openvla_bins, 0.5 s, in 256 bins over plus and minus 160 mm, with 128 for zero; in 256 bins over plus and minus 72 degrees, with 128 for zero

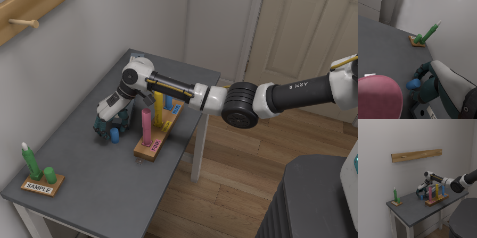R -206 40 1062, -5 70 71, -87 32 -38, 39, tips 15 20 124, 24 74 126, 7 74 125, -10 40 66, -22 40 59. Base. Camera 833, 5 -70 -71

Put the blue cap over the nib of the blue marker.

128 128 128 128 128 128 57 128 132 128 128 120 128 128 122 128 128 128 128 128 128 128 128 128 128
